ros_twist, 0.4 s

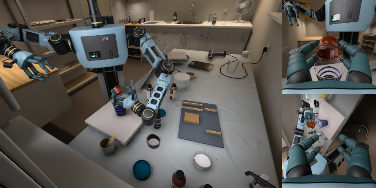R 297 -259 335, 12 69 -71, -12 -70 -70, 48, tips 18 -32 131, 19 32 131, -19 32 131, -19 -32 131. L 349 76 211, -78 -59 22, -61 79 0, 48, tips 19 31 131, 19 -33 131, -19 -32 131, -19 31 131. Base. Camera 961 136 602, -82 8 -57, 14 99 -6

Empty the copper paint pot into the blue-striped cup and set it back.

right_twist: {linear: {x: 0.000, y: 0.000, z: 0.000}, angular: {x: 0.00, y: 0.00, z: 0.00}}
right_gripper: {position: 0.048}
right_thumb: {thumb_x: 0.000, thumb_y: 0.000, thumb_z: 0.000}
right_index: {index_x: 0.000, index_y: 0.000, index_z: 0.000}
right_middle: {middle_x: 0.000, middle_y: 0.000, middle_z: 0.000}
right_ring: {ring_x: 0.000, ring_y: 0.000, ring_z: 0.000}
left_twist: {linear: {x: -0.015, y: -0.011, z: 0.005}, angular: {x: 0.31, y: -0.38, z: 0.00}}
left_gripper: {position: 0.033}
left_thumb: {thumb_x: 0.000, thumb_y: 0.000, thumb_z: 0.000}
left_index: {index_x: 0.000, index_y: 0.000, index_z: 0.000}
left_middle: {middle_x: 0.000, middle_y: 0.000, middle_z: 0.000}
left_ring: {ring_x: 0.000, ring_y: 0.000, ring_z: 0.000}
cmd_vel: {linear: {x: 0.000, y: 0.000}, angular: {z: 0.000}}
